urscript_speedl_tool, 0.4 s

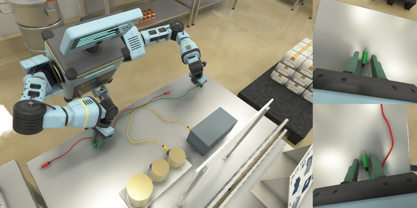R -215 902 493, -30 89 -35, -78 -1 63, 32. L 375 902 972, 37 88 29, 63 -1 -77, 32. Base. Camera 1767, 7 76 65, 100 -9 0

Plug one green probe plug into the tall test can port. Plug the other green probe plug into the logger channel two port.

speedl(in_tool([0.000, 0.000, 0.000, 0.00, 0.00, 0.00]), a=5) # right
rq_move(255) # right
speedl(in_tool([-0.002, 0.001, 0.001, 0.00, 0.00, 0.00]), a=5) # left
rq_move(255) # left
set_base([0.000, 0.000, 0.000])
